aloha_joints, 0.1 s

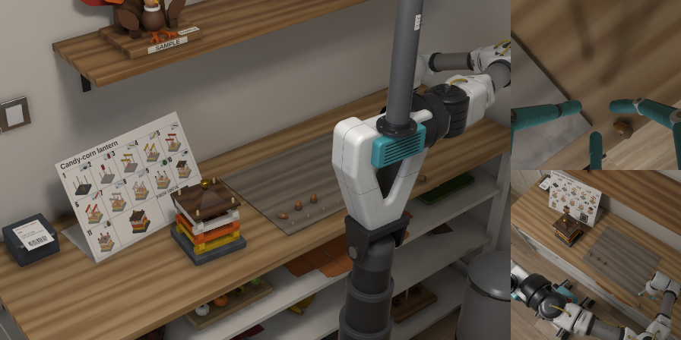R joints 88 78 -111 87 -91 71 -17, 429 -509 76, -7 -3 -100, -90 -43 8, 37, tips 0 -25 200, 22 12 199, -22 13 200. Torso joints 436. Base. Camera -1100 1053 1482, 69 -45 -57, -54 -84 0
[1.544, 1.369, -1.938, 1.511, -1.583, 1.242, -0.295, 0.21, 0.000, -0.025, 0.200, 0.022, 0.012, 0.199, -0.022, 0.013, 0.200, 0.436, 0.000, 0.000, 0.000]

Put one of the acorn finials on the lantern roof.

[1.515, 1.464, -1.946, 1.615, -1.633, 1.242, -0.219, 0.22, 0.000, -0.025, 0.199, 0.022, 0.012, 0.199, -0.022, 0.012, 0.200, 0.436, 0.000, 0.000, 0.000]
